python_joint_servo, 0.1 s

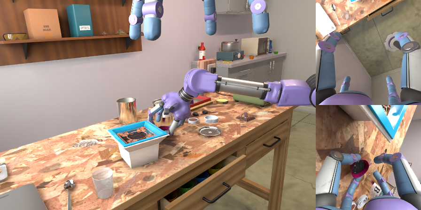R joints 45 13 53 19 -70 79, 875 -465 49, 60 -23 -76, 25 -85 46, 62, tips 0 -45 178, 35 0 175, 0 36 175, -44 2 178. L joints 102 -18 13 68 -153 150, 737 25 430, 0 0 -100, -39 -92 0, 195, tips 0 110 179, 110 0 179, 0 -110 179, -110 0 179. Camera 729 423 421, 16 -94 -30, -99 -15 -5
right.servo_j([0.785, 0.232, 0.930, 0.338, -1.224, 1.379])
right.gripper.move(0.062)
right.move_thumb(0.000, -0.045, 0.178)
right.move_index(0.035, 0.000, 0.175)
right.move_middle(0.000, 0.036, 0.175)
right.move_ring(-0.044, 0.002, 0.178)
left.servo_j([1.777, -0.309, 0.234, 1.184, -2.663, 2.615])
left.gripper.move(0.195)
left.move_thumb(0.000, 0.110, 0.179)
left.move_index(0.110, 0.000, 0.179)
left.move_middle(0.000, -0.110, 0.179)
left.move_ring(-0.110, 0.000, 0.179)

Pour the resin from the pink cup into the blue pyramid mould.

right.servo_j([0.789, 0.233, 0.947, 0.348, -1.250, 1.387])
right.gripper.move(0.047)
right.move_thumb(0.000, -0.039, 0.176)
right.move_index(0.035, 0.000, 0.176)
right.move_ring(-0.036, -0.003, 0.176)
left.servo_j([1.776, -0.309, 0.235, 1.185, -2.664, 2.616])
